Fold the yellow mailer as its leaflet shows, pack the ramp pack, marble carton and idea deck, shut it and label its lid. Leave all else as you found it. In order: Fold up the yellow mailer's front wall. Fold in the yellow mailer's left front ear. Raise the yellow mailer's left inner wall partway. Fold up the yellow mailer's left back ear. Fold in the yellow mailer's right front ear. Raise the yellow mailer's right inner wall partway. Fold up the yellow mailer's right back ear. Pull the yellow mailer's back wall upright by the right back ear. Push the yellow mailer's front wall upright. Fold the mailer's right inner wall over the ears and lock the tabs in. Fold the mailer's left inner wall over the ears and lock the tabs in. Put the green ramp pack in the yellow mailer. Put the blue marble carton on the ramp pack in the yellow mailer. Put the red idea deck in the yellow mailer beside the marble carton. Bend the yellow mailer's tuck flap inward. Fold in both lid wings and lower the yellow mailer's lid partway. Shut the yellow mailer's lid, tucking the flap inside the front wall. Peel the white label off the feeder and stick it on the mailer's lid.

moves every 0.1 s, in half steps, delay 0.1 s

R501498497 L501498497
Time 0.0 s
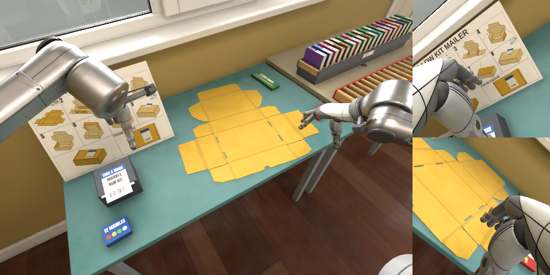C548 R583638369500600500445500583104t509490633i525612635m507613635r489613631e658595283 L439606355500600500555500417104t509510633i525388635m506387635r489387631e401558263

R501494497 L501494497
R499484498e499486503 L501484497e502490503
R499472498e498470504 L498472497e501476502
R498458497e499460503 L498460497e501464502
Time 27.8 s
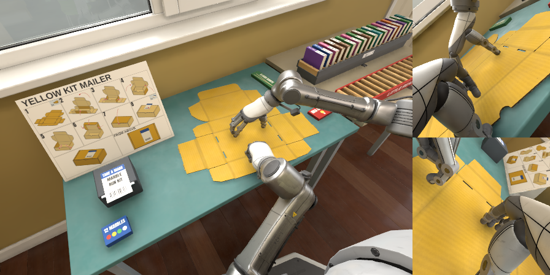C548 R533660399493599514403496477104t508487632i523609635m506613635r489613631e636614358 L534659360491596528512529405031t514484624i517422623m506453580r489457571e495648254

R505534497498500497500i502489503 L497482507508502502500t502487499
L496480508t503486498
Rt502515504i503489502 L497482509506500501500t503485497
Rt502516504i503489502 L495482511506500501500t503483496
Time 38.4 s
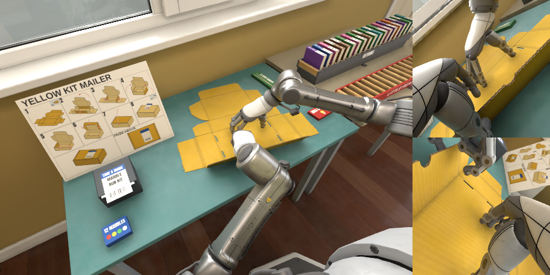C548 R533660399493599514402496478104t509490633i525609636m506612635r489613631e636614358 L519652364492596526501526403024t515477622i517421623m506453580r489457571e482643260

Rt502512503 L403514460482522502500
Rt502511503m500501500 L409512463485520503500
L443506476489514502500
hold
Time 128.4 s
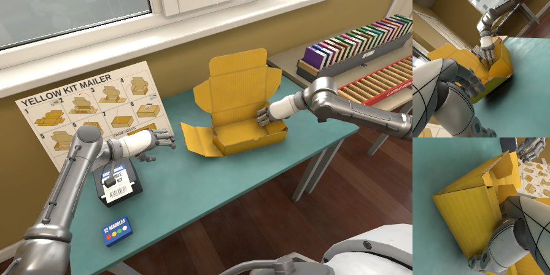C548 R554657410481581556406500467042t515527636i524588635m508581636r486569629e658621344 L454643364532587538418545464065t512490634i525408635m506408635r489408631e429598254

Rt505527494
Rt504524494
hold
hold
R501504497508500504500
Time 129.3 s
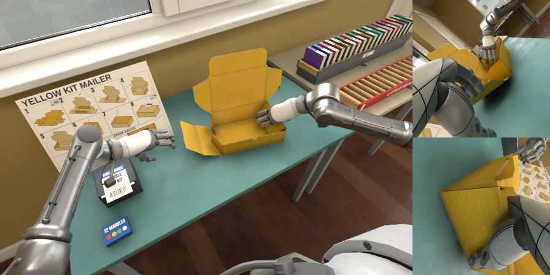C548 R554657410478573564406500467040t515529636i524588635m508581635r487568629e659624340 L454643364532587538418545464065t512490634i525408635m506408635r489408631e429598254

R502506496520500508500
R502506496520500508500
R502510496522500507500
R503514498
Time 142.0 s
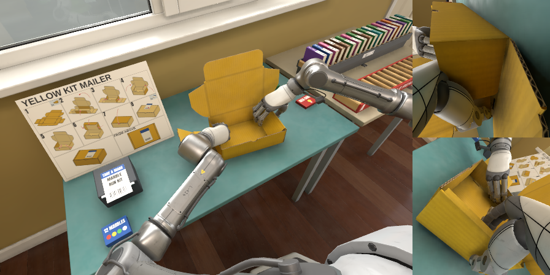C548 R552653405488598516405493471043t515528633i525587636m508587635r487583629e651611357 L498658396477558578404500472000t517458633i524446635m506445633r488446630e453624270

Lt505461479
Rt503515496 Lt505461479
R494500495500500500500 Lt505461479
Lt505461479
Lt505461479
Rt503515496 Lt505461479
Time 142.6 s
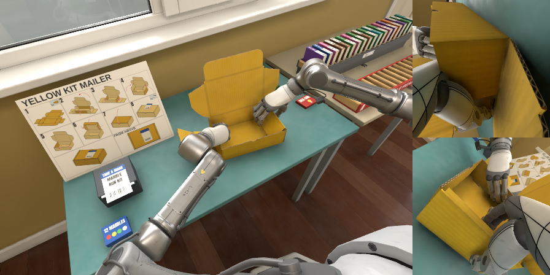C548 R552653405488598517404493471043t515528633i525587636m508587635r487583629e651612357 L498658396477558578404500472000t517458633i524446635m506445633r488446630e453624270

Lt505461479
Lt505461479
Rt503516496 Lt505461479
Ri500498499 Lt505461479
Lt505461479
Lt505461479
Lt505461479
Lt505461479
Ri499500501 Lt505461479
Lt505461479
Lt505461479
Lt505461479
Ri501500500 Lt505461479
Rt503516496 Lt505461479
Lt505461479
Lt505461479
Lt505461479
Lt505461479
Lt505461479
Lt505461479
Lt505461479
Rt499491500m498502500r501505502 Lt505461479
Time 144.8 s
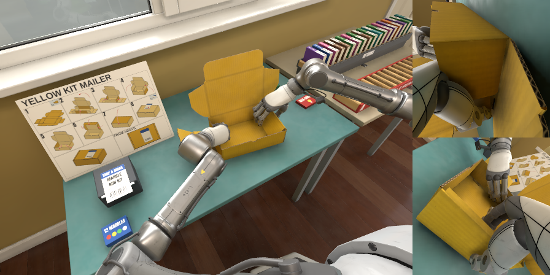C548 R552653405488598517404493471042t515529633i525587636m508587635r487583629e651611357 L498658396477558578404500472000t517458633i524446635m506445633r488446630e453624270

Rt497480500 Lt505461479
Rt496478500r501504502 Lt505461479
Rt498486499 Lt505461479
Rt500501500 Lt505461479
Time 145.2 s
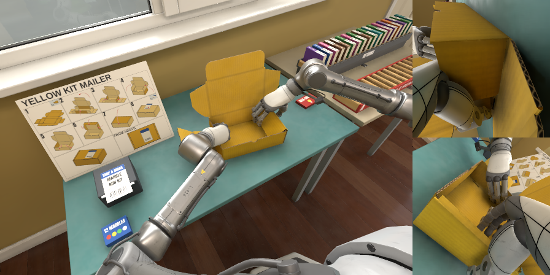C548 R551653405488598516405493471063t512509633i525587636m506588635r489589631e651612357 L498658396477558578404500472000t517458633i524446635m506445633r488445630e453624271

Rt501508500 Lt505461479
Rt501509501 Lt505461479
Lt505461479
Lt505461479
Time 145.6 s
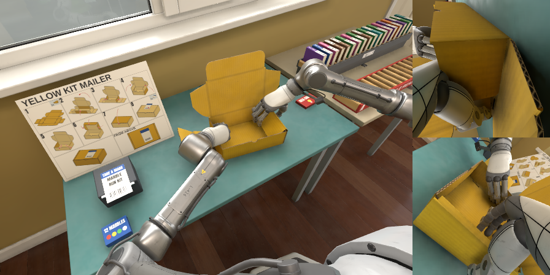C548 R551653405488598516405493471057t513515634i525587636m506588635r489589631e651612356 L498658396477558578404499472000t517458633i524446635m506445633r488445630e453624271

Rt500501500 Lt505461479
Lt505461479
Lt505461479
Lt505461479
Ri500499500 Lt505461479
Lt505461479
R498500501i499499500 Lt505461479
Lt505461479
Lt505461479
Ri500499500 Lt505461479
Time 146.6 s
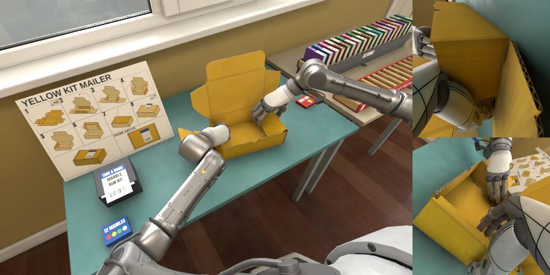C548 R551653405488598516405493471055t513517634i524587636m506588635r489589631e651612357 L498658396476558578404499472000t517458633i524446635m506445633r488445630e453624271

Ri501499500 Lt505461479
Ri502500500 Lt505462480i495522489
Ri502500500 L496520498t502481492i498511495m500504498r500502499
L496518498t500500499i500499500m500499500r500499500
Lt500501500
R499500498i499500500 L496516498m500499500r500499500
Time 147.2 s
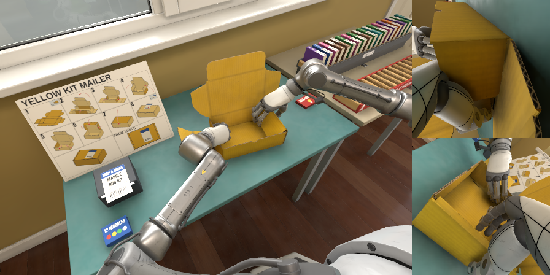C548 R551653405488598516405493471055t513517634i526587636m506588635r489589631e651612357 L498658396476558578404499471000t517461633i525446635m506444634r488445630e453624270

Ri497500500 L496508498506502501500t500499500i500498500m500499500r500499500
Ri496500500 L494500499492502496500t500499499i500497500m500498500r500498500
L494490502483504492500t500503499i500493500m500494500r500494500
Ri499499500 L494482502474504491500t499505500i500488500m500492501r500491501
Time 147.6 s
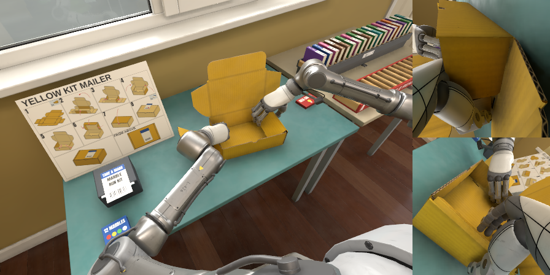C548 R551653405488598516405493471055t513517634i523588636m506588635r489589631e651612357 L498658396478563574404500472003t517462633i524443635m506442634r488443630e451622272

Ri502499500 L497482499478504493500
Ri504498500 L499488498t500501501i501496500m501496501r500496501
Ri506498500 L501494497497500499500t500499501i501500501m501498501r500498500
hold
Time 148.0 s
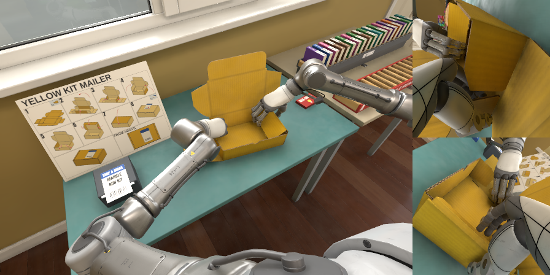C548 R551653405488598516405493471055t513517634i526587636m506588635r489589631e651612357 L497656396482573566403500474016t516466634i525433635m506435635r488434631e445612279

hold
Ri498500500 Lt500499500i500501500
Ri494500499 Lt501496500i500505500m500504500r500503500
Ri493500499 Lt501494500i500506500m500505500r500504500
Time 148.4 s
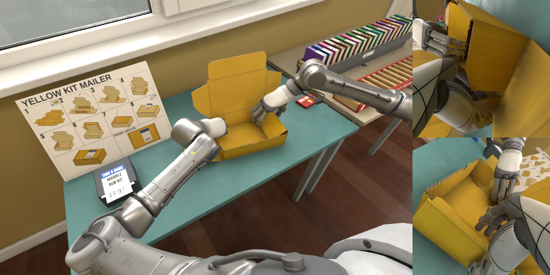C548 R551653405488598516405493471055t513517634i527587636m506588635r489589631e651612356 L497656396482573566404500474015t516465634i525434636m507434635r488434631e445612279

Ri493500499 Li500506500m500505500r500504500
Ri496500500 Lt501495500i500507500m500505500r500504500
Ri501501501 Lt501495500i500506500m500505500r500504500
Ri505500501 Lt501497500m500505500r500505500
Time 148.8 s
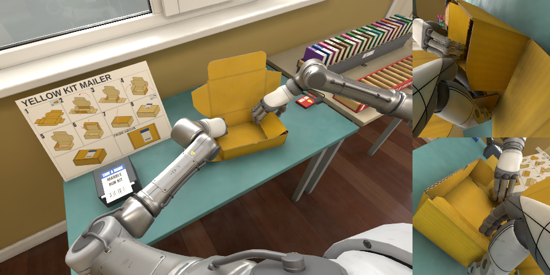C548 R551653405488598516405493471055t513517634i520587635m506589635r489589631e651612356 L497656396482573566404500474002t517459635i525442636m507441636r488439631e445612279

Ri506500501 Lt502483493i497510495m500504497r500507500
Ri507498501 Lt504468484i496517491m499508495r500504498
Ri506497500 Lt506458475i495522487m499511493r501507497
Ri503496499 L499500498t505460477
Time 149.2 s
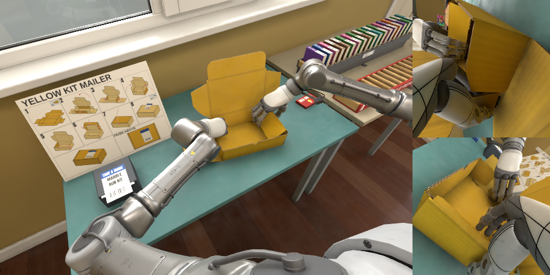C548 R551653405488598516405493471055t513517634i528588636m506589635r489589631e651612356 L497656396482573566403500474000t517457634i528445635m506443635r488442631e445612279

Ri498496499 L501502497503500501500t505460477i492523488m499511494r500505498
Ri493498499 L501506494509500503500t505461478i494525487r500506498
L503508493514500503500t505461478
Ri494501499 L501512494514500503500t505462478
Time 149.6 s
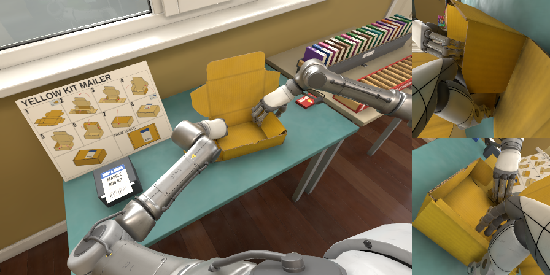C548 R551653405488598516405493471054t513517634i525585635m506589635r489589631e651612356 L497656395481570569403500474000t518456633i525443636m506443635r489443631e445613278

Ri495503500 L501512494515500504500t505462478
Ri498505501 L500514493515500504500t505462478r500506497
Ri503504502 L501514494515500504500t505462478
Rt500498500i505501501 L501514494515498504500t504462478
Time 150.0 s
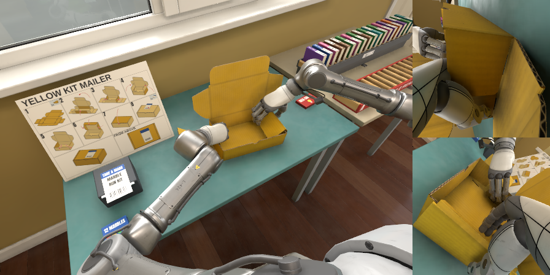C548 R551653405488598516405493471056t513517634i520589636m506589635r489589631e651612356 L497657395480561576403500474000t518456633i525443636m506443635r489443631e448618273

Ri506498500 L501514494512498504500t504462478
Ri504496499 Lt505461478
Rt500499500i503496499 L498514494t505461478
Ri500495498 Lt505461478
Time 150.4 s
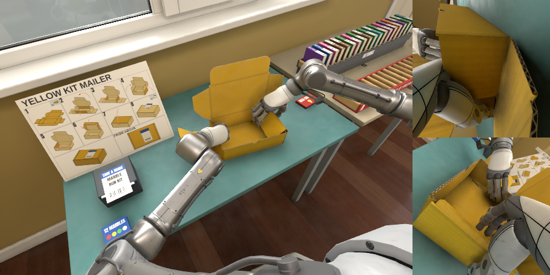C548 R551653405488598516405493471057t513515634i527588636m506589635r489589631e651612357 L498657395479559578404500474000t518455633i525443636m506443635r488443631e450621271

Ri498496499 Lt505461478
Ri495497499 Lt505461478
Ri494500501 L499514496t505461478
Ri495501501 L499516496514500503500t505461478
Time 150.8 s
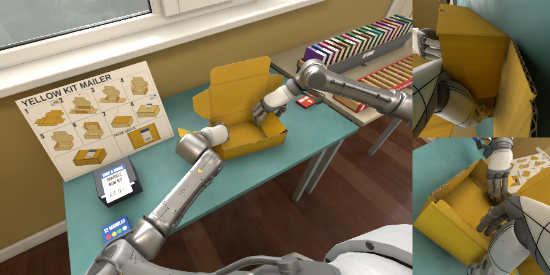C548 R551653405488598516405493471056t513515634i525585634m506589635r489589631e651612357 L497657395479559578404500474000t518455633i525443636m506443635r488443631e450621271

Ri498501502 L498520494518500505500t505461478
Ri503503502 L498522494521500505500t505461478
Ri507503501 L498524494521500505500t505461478
Ri507503499 L497526492t505461478
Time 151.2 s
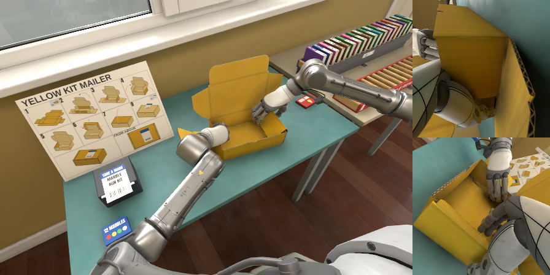C548 R551653405488598516405493471058t513515634i523589637m506589635r489589631e651612357 L498657395478557579404500473000t518455633i525443636m506443635r488444631e451622270

Ri507502498 Lt505461478
Ri503500498m501500500 Lt505461478
Ri498497499m501499500 Lt505461478
Rt500502500i495497500m501500500r500498500 Lt505461478
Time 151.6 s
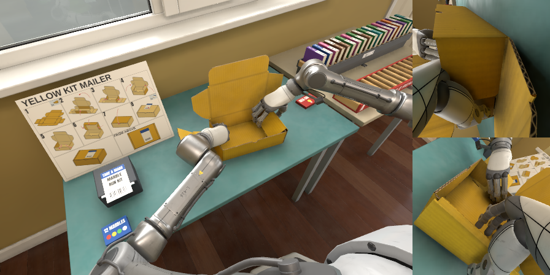C548 R551653405488598516405493471059t513515634i530591635m506589635r489589631e651612357 L497657395478557579404499473000t518455633i525443636m506443635r488444631e451622270

R501500497t501505500i496498501r500495500 Lt505461478
Rr500495500 Lt505461478
R503502498501500497500t501504500m499500500r500495500 Lt505461478
R504502499t500503500i499500500r500495500 Lt505461478
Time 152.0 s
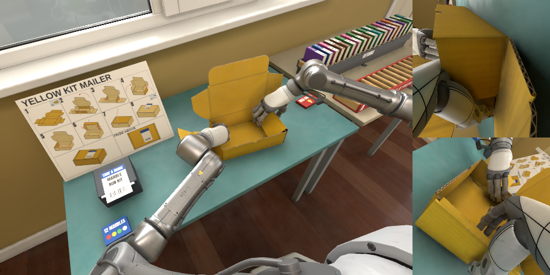C548 R551653404488598516405493471054t513519634i525589636m507589635r489584631e651612356 L497657395478557579404499473000t518455633i525443636m506443635r488444631e451622270

R503504501501500497500t500503500r500495500 L498524494t505461478
R504504502501500497500t500503500r500495500 Lt505461478
R506504501501502497500r500500499 Lt505461478
R506504501501502497500t500503500r500501500 Lt505461478
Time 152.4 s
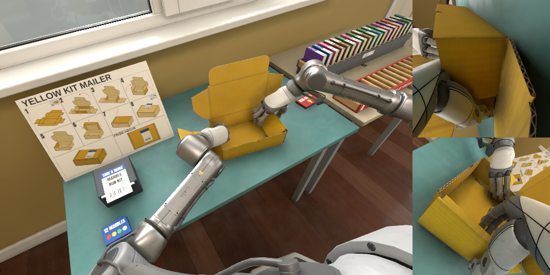C548 R552654405490598517404495471050t514523634i524589636m506589635r489580632e651612356 L497657395478557579404499473000t518455633i525443636m506443635r488444631e451622270

R506504501501500497500 Lt505461478
R506504501501500497500t500502500 Lt505461478
R506504501502502496500t500502500 Lt505461478
R504504502502502496500t500502500 Lt505461478
